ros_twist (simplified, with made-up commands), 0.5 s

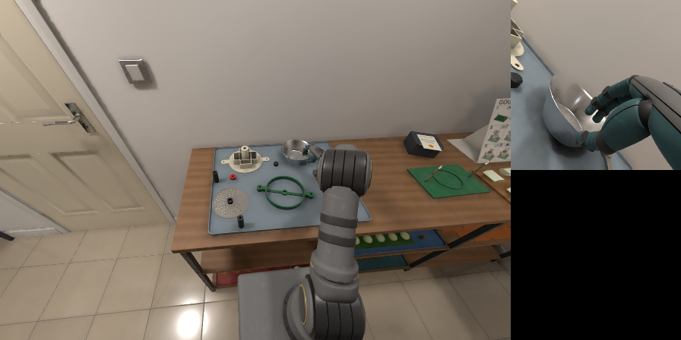R 609 -142 85, 45 12 -88, 85 22 47, 22, tips 13 22 105, 20 57 105, 5 57 105. Base. Head -6 47. Camera 19 150 662, 68 -7 -73, -10 -99 0

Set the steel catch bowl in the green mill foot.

twist: {linear: {x: 0.029, y: 0.001, z: -0.048}, angular: {x: -0.02, y: 0.00, z: -0.02}}
gripper: {position: 0.023}
thumb: {thumb_x: 0.000, thumb_y: 0.000, thumb_z: 0.000}
index: {index_x: 0.000, index_y: 0.000, index_z: 0.000}
middle: {middle_x: 0.000, middle_y: 0.000, middle_z: 0.000}
cmd_vel: {linear: {x: 0.000, y: 0.000}, angular: {z: 0.000}}
head: {pan: 0.00, tilt: 0.00}
